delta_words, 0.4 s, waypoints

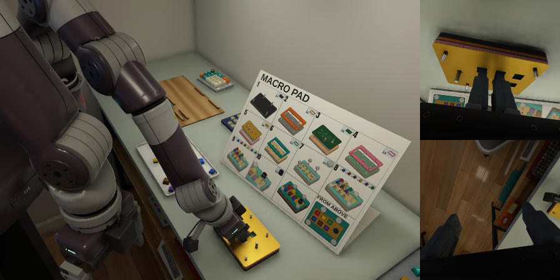R -146 441 255, -1 100 0, 41 0 91, 94. L 68 648 459, 44 87 23, -50 3 87, 12. Base. Camera 683, -1 63 78, 100 1 0

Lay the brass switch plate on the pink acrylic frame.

R right 0 L right 1 down 1 near 1 tipaway 0 open 15 B500500500
